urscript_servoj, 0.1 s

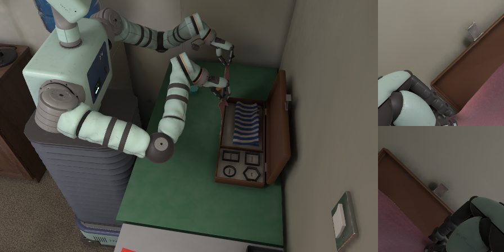R joints 72 21 -53 104 60 -122 119, 524 36 265, 28 7 -96, 96 -4 28, 0, tips 13 26 104, 18 38 104, 4 38 105. L joints 36 41 -8 121 64 -104 67, 532 239 264, 27 -9 -96, -96 4 -27, 0, tips 13 -27 104, 17 -37 104, 4 -34 103. Torso joints 270. Base. Camera 510 -791 1025, -9 66 -75, 99 12 -2
servoj([1.2520, 0.3666, -0.9233, 1.8206, 1.0497, -2.1359, 2.0725]) # right
rq_move(255) # right
set_thumb([0.013, 0.026, 0.104]) # right
set_index([0.018, 0.038, 0.104]) # right
set_middle([0.004, 0.038, 0.105]) # right
servoj([0.6223, 0.7223, -0.1352, 2.1064, 1.1215, -1.8191, 1.1731]) # left
rq_move(255) # left
set_thumb([0.013, -0.027, 0.104]) # left
set_index([0.017, -0.037, 0.104]) # left
set_middle([0.004, -0.034, 0.103]) # left
set_torso([0.270])
set_base([0.000, 0.000, 0.0000])

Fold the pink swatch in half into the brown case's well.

servoj([1.3065, 0.3944, -0.9543, 1.6778, 0.8867, -1.8726, 1.9258]) # right
set_thumb([0.015, 0.052, 0.094]) # right
set_index([0.015, 0.021, 0.095]) # right
set_middle([0.005, 0.029, 0.100]) # right
servoj([0.6879, 0.6781, -0.1403, 1.9419, 0.9940, -1.6192, 1.0177]) # left
set_thumb([0.016, -0.053, 0.093]) # left
set_index([0.015, -0.021, 0.094]) # left
set_middle([0.005, -0.029, 0.100]) # left
